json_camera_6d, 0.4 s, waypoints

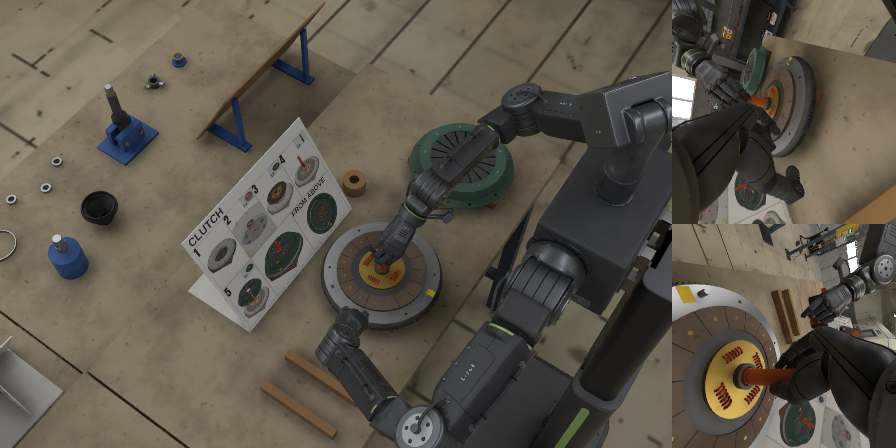R 110 70 1860, -41 35 84, -35 80 -50, 15, tips 11 24 104, 17 51 105, 3 52 105, -10 46 102, -23 48 92. L 21 237 1777, -29 30 91, -62 66 -42, 29, tips 13 -10 91, 13 -68 91, 5 -36 62, -8 -34 56, -18 -33 50. Base. Camera 1752, -2 -53 -85
{"right": {"position": [0.110, 0.070, 1.860], "rotation": [0.844, 0.495, 0.206, -0.345, 0.795, -0.498], "gripper": 0.015, "thumb": [0.011, 0.024, 0.104], "index": [0.017, 0.051, 0.105], "middle": [0.003, 0.052, 0.105], "ring": [-0.010, 0.046, 0.102], "little": [-0.023, 0.048, 0.092]}, "left": {"position": [0.021, 0.237, 1.777], "rotation": [0.724, 0.689, 0.006, -0.624, 0.659, -0.421], "gripper": 0.029, "thumb": [0.013, -0.010, 0.091], "index": [0.013, -0.068, 0.091], "middle": [0.005, -0.036, 0.062], "ring": [-0.008, -0.034, 0.056], "little": [-0.018, -0.033, 0.050]}, "base": [0.000, 0.000, 0.000]}

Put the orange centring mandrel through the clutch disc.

{"right": {"position": [0.111, 0.072, 1.864], "rotation": [0.845, 0.494, 0.204, -0.346, 0.796, -0.496], "gripper": 0.017, "thumb": [0.011, 0.023, 0.104], "index": [0.017, 0.053, 0.105], "middle": [0.003, 0.054, 0.105], "ring": [-0.010, 0.047, 0.102], "little": [-0.023, 0.050, 0.092]}, "left": {"position": [0.025, 0.233, 1.779], "rotation": [0.731, 0.682, 0.002, -0.598, 0.642, -0.480], "gripper": 0.029, "thumb": [0.013, -0.010, 0.090], "index": [0.013, -0.068, 0.091], "middle": [0.005, -0.037, 0.062], "ring": [-0.008, -0.034, 0.055], "little": [-0.018, -0.033, 0.050]}, "base": [0.000, 0.000, 0.000]}
